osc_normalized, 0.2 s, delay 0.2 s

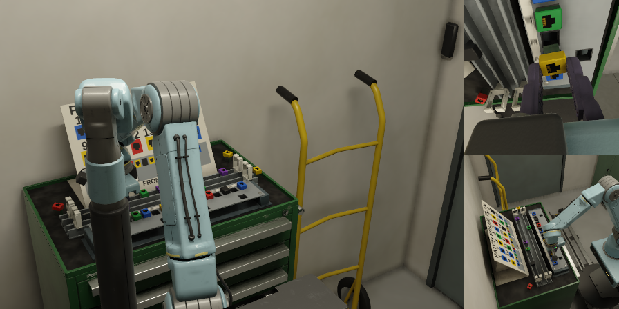R 525 -20 97, 0 1 -100, -100 -7 0, 25. Base. Camera -705 373 886, 77 -45 -46, -50 -87 1

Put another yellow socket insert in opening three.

[-0.003, -0.005, -0.003, 0.006, 0.000, 0.001, 1.00, 0.000, 0.000, 0.000]
